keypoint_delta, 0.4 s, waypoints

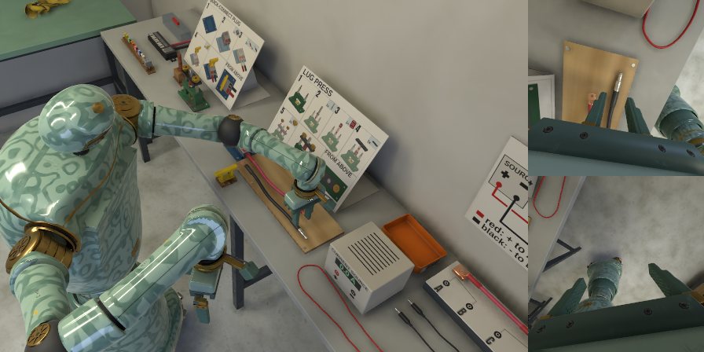R -81 835 453, 0 100 0, -15 0 -99, 110. L 145 1047 809, 0 100 -1, -84 0 -54, 34. Base. Camera 1112, 2 73 68, 100 -3 0

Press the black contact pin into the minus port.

R500500500 L490551514507500506491500495
